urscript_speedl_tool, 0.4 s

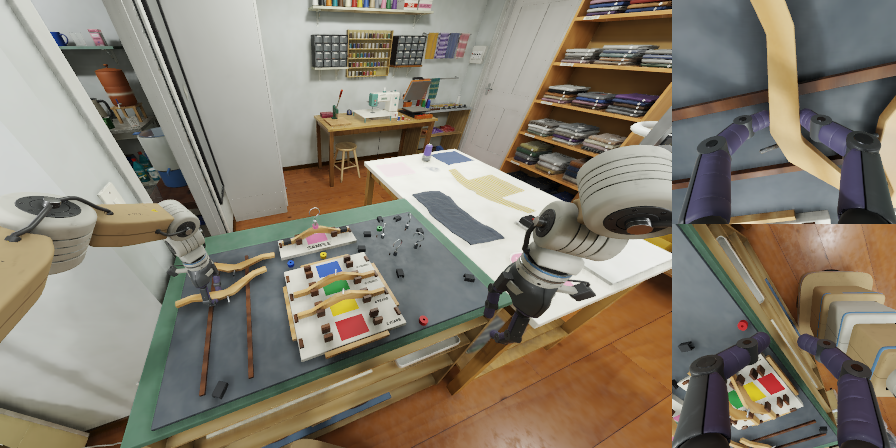R 306 423 221, -2 100 0, -24 -1 -97, 26, tips 0 -22 146, 0 21 147. L -375 612 409, 0 100 0, -15 0 99, 23, tips 0 21 145, 0 -18 145. Base. Head 11 38. Camera 652, 0 62 78, 100 0 0

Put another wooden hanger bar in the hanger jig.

speedl(in_tool([-0.146, -0.038, 0.006, -0.16, -0.52, 1.05]), a=5) # right
rq_move(202) # right
set_thumb([0.000, 0.000, 0.000]) # right
set_index([0.000, 0.000, 0.000]) # right
speedl(in_tool([-0.171, -0.075, -0.106, 0.13, -0.29, -0.33]), a=5) # left
rq_move(239) # left
set_thumb([0.000, 0.000, 0.000]) # left
set_index([0.000, 0.000, 0.000]) # left
set_base([0.000, 0.000, 0.000])
set_head([0.00, 0.00])
